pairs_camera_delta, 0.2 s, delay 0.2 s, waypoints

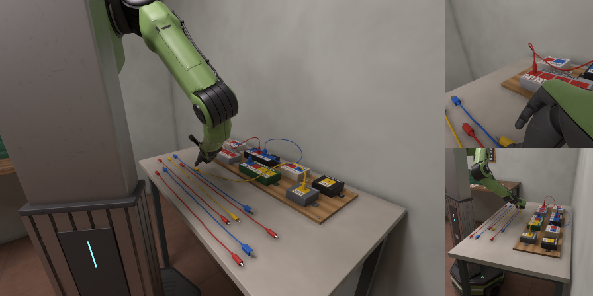R -108 66 970, -53 62 58, 46 -37 81, 13, tips 15 27 125, 15 66 126, 7 44 74, -10 40 66. Base. Camera 1258, -2 -93 -36

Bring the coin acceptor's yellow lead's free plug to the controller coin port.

position x=+0 y=+12 z=+5 rotation rx=-1.3 ry=+3.2 rz=+5.8 grip=+1 thumb thumb_x=+0 thumb_y=+0 thumb_z=+0 index index_x=+0 index_y=+0 index_z=+0 middle middle_x=+0 middle_y=+0 middle_z=+0 ring ring_x=+0 ring_y=+0 ring_z=+0 | base forward=+0 left=+0 turn_left=+0.0
